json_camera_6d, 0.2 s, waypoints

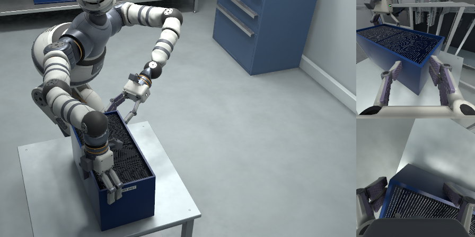R -228 205 1253, -5 83 55, -74 -40 55, 120. L -211 -10 1510, -51 75 -43, -85 -35 39, 66. Camera 1733, 6 -80 -60
{"right": {"position": [-0.228, 0.205, 1.253], "rotation": [-0.676, 0.381, -0.631, -0.736, -0.402, 0.545], "gripper": 0.120}, "left": {"position": [-0.211, -0.010, 1.510], "rotation": [-0.138, -0.565, -0.813, -0.851, -0.352, 0.389], "gripper": 0.066}}

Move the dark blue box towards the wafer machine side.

{"right": {"position": [-0.225, 0.215, 1.255], "rotation": [-0.662, 0.392, -0.639, -0.749, -0.372, 0.548], "gripper": 0.120}, "left": {"position": [-0.211, -0.005, 1.516], "rotation": [-0.122, -0.575, -0.809, -0.851, -0.359, 0.383], "gripper": 0.106}}
